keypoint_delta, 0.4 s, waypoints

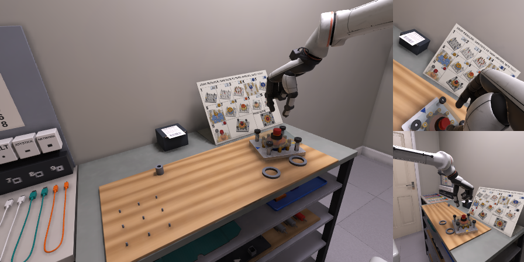R 286 269 726, -1 100 -1, -43 0 90, 24, tips 22 35 177, 22 98 178, 9 61 105, -14 58 93, -30 56 84. Base. Camera 1257, -3 42 91, 100 8 0

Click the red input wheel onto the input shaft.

R461468453498500503502501495t500500500i500499500m500500500r500500500l500500500 B500500500
